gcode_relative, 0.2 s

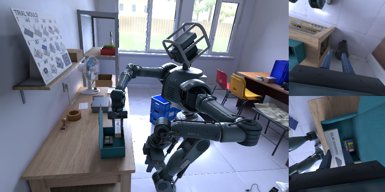R 453 119 141, -1 0 -100, 100 0 -1, 33. L 330 441 153, 18 -9 -98, 1 100 -9, 30. Base. Camera 471 970 703, -18 -91 -38, -98 17 6

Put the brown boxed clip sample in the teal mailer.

T1 G91 G1 X2.8 Y5.2 Z-37.6 A0.0 B-0.2 C0.3 S30.5
